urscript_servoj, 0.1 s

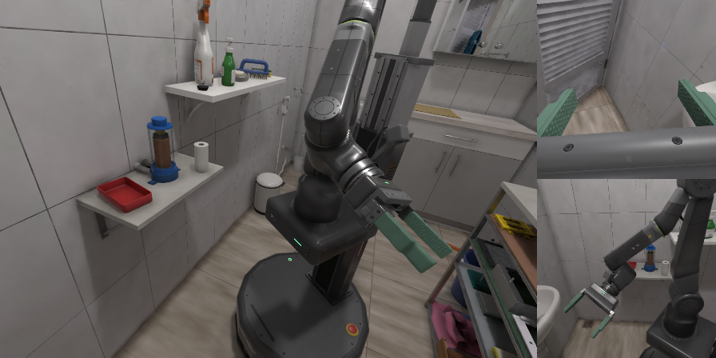R joints -36 11 116 99 51 34, 259 371 221, 1 96 -29, 93 9 36, 110. Torso joints 341. Base. Camera 593 442 443, -52 -70 -49, -83 55 11
servoj([-0.6352, 0.1900, 2.0248, 1.7253, 0.8830, 0.5894])
rq_move(0)
set_torso([0.341])
set_base([0.000, 0.000, 0.0000])

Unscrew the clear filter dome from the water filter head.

servoj([-0.6407, 0.1746, 2.0173, 1.7104, 0.8747, 0.6180])
set_torso([0.316])
